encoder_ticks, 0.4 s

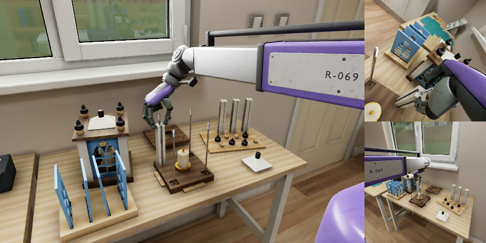R joints -10 82 212 35 -79 -87, 706 224 191, -1 -4 -100, -3 100 -4, 30, tips 14 23 122, 24 67 123, 6 68 123, -8 28 71, -17 29 62. Torso joints 708. Base. Camera 20 427 550, 82 -35 -44, -38 -92 1
1933,2986,212,2448,1144,1057,30,14,23,122,24,67,123,6,68,123,-8,28,71,-17,29,62,708,0,0,2048

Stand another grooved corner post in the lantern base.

1955,3037,213,2441,1134,1131,41,15,20,122,24,75,123,6,76,123,-9,30,76,-18,32,70,708,0,0,2048
